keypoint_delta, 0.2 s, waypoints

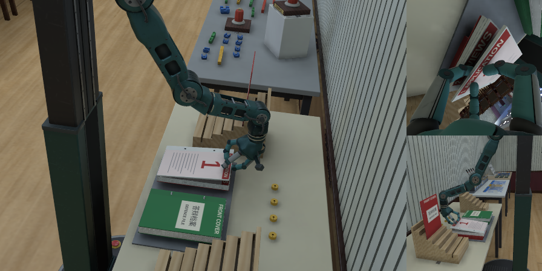R 147 1087 1391, -60 80 7, -79 -60 10, 22, tips 0 -7 148, 23 13 136, -22 13 136. Base. Camera 1900, 3 57 82, 100 -6 0

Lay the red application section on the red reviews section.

R500500500504502500496497500t500499499i503502500m497502500 B500500500
